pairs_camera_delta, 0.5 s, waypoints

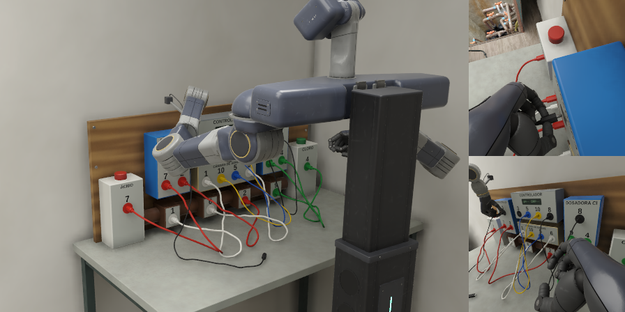R 360 -4 1974, -58 77 -27, -76 -38 52, 13, tips 17 27 106, 17 67 107, 6 43 74, -10 40 66, -22 39 60. L -180 16 1878, 8 62 78, 59 -66 46, 1, tips 17 -35 106, 19 -56 108, 7 -46 62, -10 -43 55, -22 -43 50. Base. Camera 769, 1 -97 -26

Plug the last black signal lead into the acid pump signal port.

R: position x=+0 y=+0 z=+0 grip=+1 thumb thumb_x=+0 thumb_y=+0 thumb_z=-1 index index_x=+0 index_y=+0 index_z=+0 middle middle_x=+0 middle_y=+0 middle_z=+0 ring ring_x=+0 ring_y=+0 ring_z=-1 little little_x=+1 little_y=+0 little_z=+0 | L: position x=-4 y=-3 z=+5 rotation rx=+0.1 ry=+0.0 rz=+0.1 grip=-1 thumb thumb_x=+2 thumb_y=-14 thumb_z=-7 index index_x=+3 index_y=+15 index_z=-10 middle middle_x=+0 middle_y=+1 middle_z=+1 ring ring_x=+0 ring_y=+0 ring_z=+0 little little_x=+1 little_y=+1 little_z=+0 | base forward=+0 left=+0 turn_left=+0.0
